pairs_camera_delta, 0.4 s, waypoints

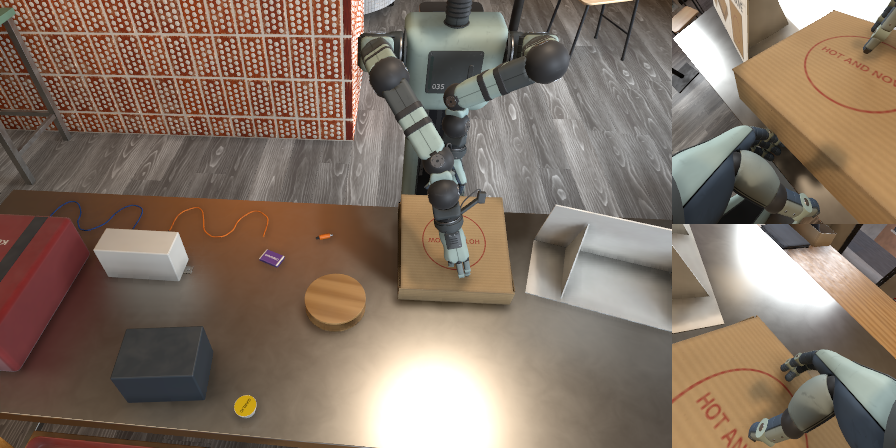R 304 83 1208, 25 36 90, 11 91 -40, 67, tips 13 -2 104, 20 81 105, 5 75 104, -8 33 56. L 290 -84 1373, -56 67 48, -82 -51 -25, 71, tips 13 2 104, 20 -82 105, 3 -81 105, -10 -81 102. Base. Camera 1016, -4 -71 -71

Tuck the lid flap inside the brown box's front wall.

R: position x=+1 y=+7 z=+15 rotation rx=+2.7 ry=-0.2 rz=-0.4 grip=+13 thumb thumb_x=+0 thumb_y=+1 thumb_z=+0 index index_x=+0 index_y=+0 index_z=+0 middle middle_x=+0 middle_y=+26 middle_z=-1 ring ring_x=+0 ring_y=+0 ring_z=+0 | L: position x=+2 y=+6 z=-1 rotation rx=-0.6 ry=+0.5 rz=+0.3 thumb thumb_x=+0 thumb_y=+0 thumb_z=+0 index index_x=+2 index_y=+1 index_z=+1 middle middle_x=+0 middle_y=+0 middle_z=+0 ring ring_x=+0 ring_y=+0 ring_z=+0 | base forward=+0 left=+0 turn_left=+0.0
